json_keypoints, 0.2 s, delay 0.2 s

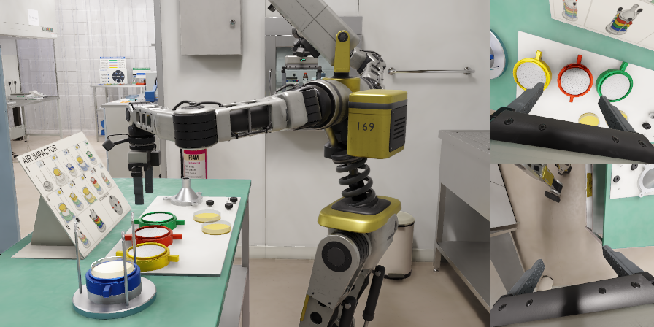R 329 -330 372, 0 0 -100, 79 61 0, 110. L 409 394 145, -1 1 -100, 53 -85 -1, 103. Base. Camera -503 1298 496, 54 -82 -21, -84 -55 -1
{"right": {"points": [329.4, -329.7, 492.3, 278.0, -369.6, 372.3, 381.0, -290.2, 372.3]}, "left": {"points": [409.6, 393.0, 265.3, 441.3, 341.3, 144.8, 376.5, 446.2, 145.9]}, "base": [0.0, 0.0, 0.000]}

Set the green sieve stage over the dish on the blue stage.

{"right": {"points": [329.6, -329.7, 492.1, 278.1, -369.5, 372.1, 381.1, -290.2, 372.0]}, "left": {"points": [454.0, 317.4, 225.2, 502.3, 276.3, 105.0, 405.2, 358.8, 105.3]}, "base": [0.2, 0.0, 0.000]}
